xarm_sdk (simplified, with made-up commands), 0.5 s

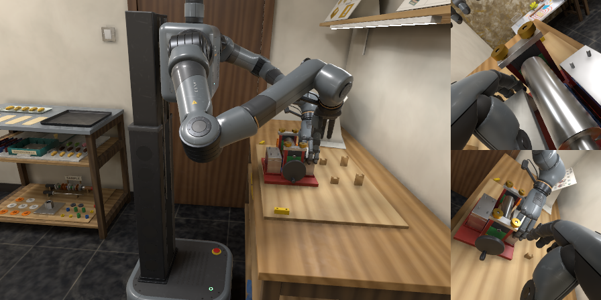R 463 -217 986, 0 1 -100, 24 97 1, 96, tips 17 -21 117, 30 114 119, 6 115 120, -19 115 117. L 482 22 848, -1 0 -100, -3 100 0, 96, tips 18 17 119, 29 -109 121, 6 -107 124, -18 -107 121. Base. Camera 238 -1076 1283, -5 93 -37, 100 7 4
right.set_servo_cartesian([463.3, -217.2, 986.0, 179.5, -0.1, 165.9])
right.set_gripper_position(850)
right.move_thumb(16.7, -20.6, 117.1)
right.move_index(30.0, 114.1, 119.1)
right.move_middle(5.6, 115.4, 120.5)
right.move_ring(-18.8, 115.2, 116.6)
left.set_servo_cartesian([482.0, 22.1, 848.2, -180.0, -0.8, -178.2])
left.set_gripper_position(850)
left.move_thumb(17.9, 17.1, 118.9)
left.move_index(29.4, -109.1, 121.4)
left.move_middle(5.6, -107.2, 124.4)
left.move_ring(-18.0, -107.4, 121.0)
base.move(0.0, 0.0, 0.0)

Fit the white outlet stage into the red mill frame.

right.set_servo_cartesian([463.4, -217.0, 986.2, 179.5, -0.1, 165.9])
right.move_thumb(16.8, -21.5, 116.8)
right.move_index(29.7, 114.6, 118.4)
right.move_middle(5.6, 115.6, 120.4)
right.move_ring(-18.4, 115.3, 116.0)
left.set_servo_cartesian([481.8, 22.6, 842.1, -180.0, -0.8, -178.2])
left.set_gripper_position(838)
left.move_thumb(15.7, 10.8, 120.8)
left.move_index(29.4, -102.5, 123.6)
left.move_middle(5.6, -99.5, 125.1)
left.move_ring(-18.1, -101.0, 122.7)
base.move(-0.1, 0.0, 0.0)
